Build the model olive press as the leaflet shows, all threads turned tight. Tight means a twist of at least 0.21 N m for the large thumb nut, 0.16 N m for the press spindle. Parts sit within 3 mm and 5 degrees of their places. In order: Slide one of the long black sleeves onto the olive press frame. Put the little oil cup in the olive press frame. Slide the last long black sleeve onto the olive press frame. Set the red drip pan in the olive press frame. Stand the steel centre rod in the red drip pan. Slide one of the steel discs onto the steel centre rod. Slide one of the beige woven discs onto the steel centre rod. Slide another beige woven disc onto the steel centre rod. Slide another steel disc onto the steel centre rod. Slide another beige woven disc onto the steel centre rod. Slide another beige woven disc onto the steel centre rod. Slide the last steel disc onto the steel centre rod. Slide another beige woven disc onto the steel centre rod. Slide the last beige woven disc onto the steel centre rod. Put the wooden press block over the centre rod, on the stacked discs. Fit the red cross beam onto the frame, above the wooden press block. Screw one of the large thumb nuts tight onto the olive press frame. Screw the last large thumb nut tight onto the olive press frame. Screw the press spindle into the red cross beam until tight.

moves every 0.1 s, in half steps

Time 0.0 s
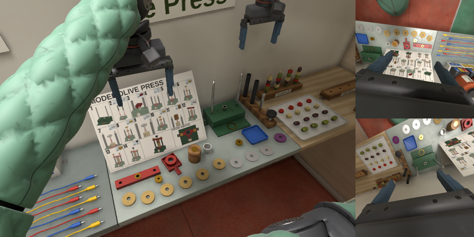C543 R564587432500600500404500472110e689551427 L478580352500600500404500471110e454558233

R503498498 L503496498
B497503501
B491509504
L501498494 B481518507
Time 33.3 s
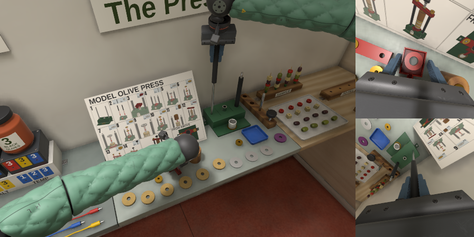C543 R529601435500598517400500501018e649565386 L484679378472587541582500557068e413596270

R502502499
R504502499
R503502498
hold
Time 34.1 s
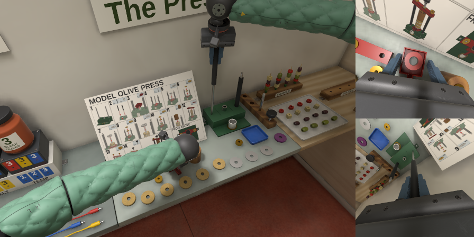C543 R529604435500598517400500501018e649566386 L484679378472587541582500557068e413596270

hold
hold
R504506499
R504518499
R503538500
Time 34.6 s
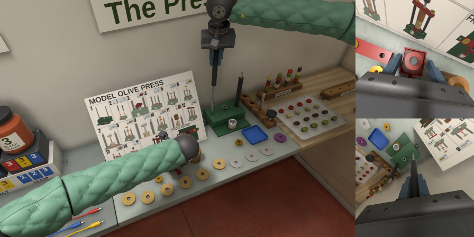C543 R529606435500598517400500501018e649567387 L484679378472587541582500557068e413596270

R502554499
R503572498e493536518
R503586498e494540519
R504590499e494544519
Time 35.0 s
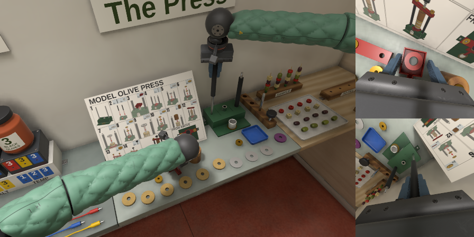C543 R529620435500598517400500501018e651572389 L484679378472587541582500557068e413596270

R504588499503500500500
R503576500510500500500
R502564503517500500500
R504550505526500501500
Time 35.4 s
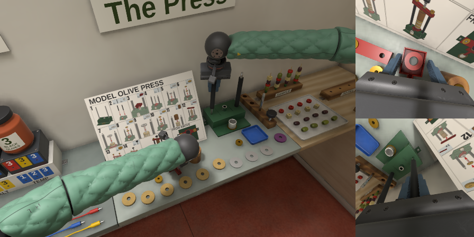C543 R529637435500598522400500501019e652578392 L484679378472587541582500557068e413596270

R503536508531500501500
R502520506533500500500
R502510506530500500500
R504506505524500499500
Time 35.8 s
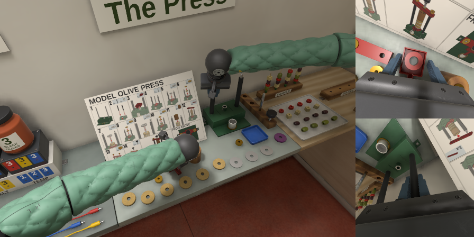C543 R529643436500591541400500501019e653577391 L484679378472587541582500557068e413596270

R502504503517500500500e487496500
hold
R503496500506500501500
R503496500506500501500
